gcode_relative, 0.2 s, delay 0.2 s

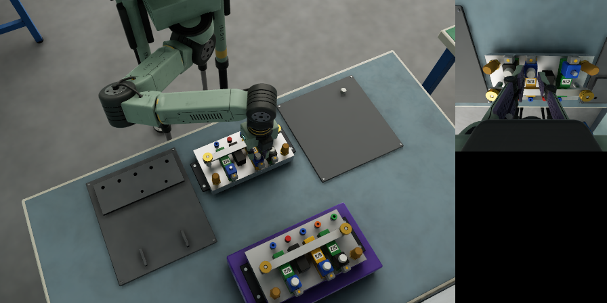R 635 21 103, 0 0 -100, 1 -100 0, 25. Base. Camera 1079 -246 1149, -41 17 -90, 41 91 -2

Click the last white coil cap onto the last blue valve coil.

G91 G1 X-0.7 Y0.6 Z7.5
